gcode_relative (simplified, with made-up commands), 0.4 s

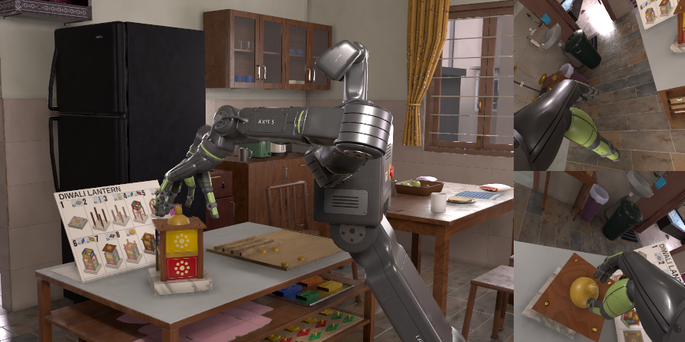R 550 -42 253, -3 1 -100, 80 60 -2, 37, tips 15 21 124, 24 73 125, 6 73 125, -10 40 65, -21 38 58. L 314 400 325, 0 0 -100, -100 0 0, 96, tips 15 12 123, 21 -106 124, 4 -106 125, -13 -107 122, -28 -104 102. Base. Camera -218 1554 574, 31 -94 -12, -95 -31 1

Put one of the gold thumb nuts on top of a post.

T1 G91 G1 X-57.3 Y-71.3 Z9.4 A0.3 B-0.5 C11.9 S37.0
T1 M100 (little) -0.2 1.0 0.9
T2 G91 G1 X-0.3 Y-0.4 Z0.2
